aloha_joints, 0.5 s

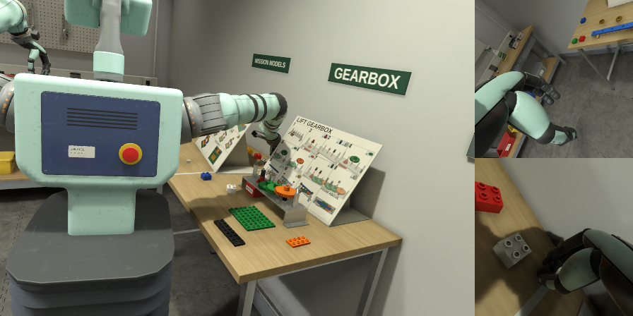R joints 79 81 -106 57 -112 48 -122, 532 -672 26, 0 0 -100, 48 -88 0, 10, tips 13 27 104, 20 49 105, 5 49 105. L joints 70 72 -17 110 123 -119 70, 488 259 322, 1 0 -100, -94 33 -1, 46, tips 13 -10 105, 20 -68 105, 6 -69 105. Torso joints 231. Base. Camera -753 -77 466, 91 -29 -30, -26 -96 13
[1.225, 1.249, -0.292, 1.921, 2.146, -2.086, 1.225, 0.57, 0.013, -0.010, 0.105, 0.020, -0.068, 0.105, 0.006, -0.069, 0.105, 1.377, 1.417, -1.844, 0.990, -1.948, 0.832, -2.125, 0.12, 0.013, 0.027, 0.104, 0.020, 0.049, 0.105, 0.005, 0.049, 0.105, 0.231, 0.000, 0.000, 0.000]

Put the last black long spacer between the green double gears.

[1.225, 1.248, -0.292, 1.920, 2.145, -2.086, 1.225, 0.57, 0.013, -0.009, 0.104, 0.020, -0.068, 0.105, 0.006, -0.069, 0.105, 1.459, 1.487, -1.844, 1.050, -1.968, 0.911, -2.190, 0.00, 0.014, 0.037, 0.102, 0.019, 0.045, 0.104, 0.005, 0.043, 0.103, 0.231, 0.000, 0.000, 0.000]
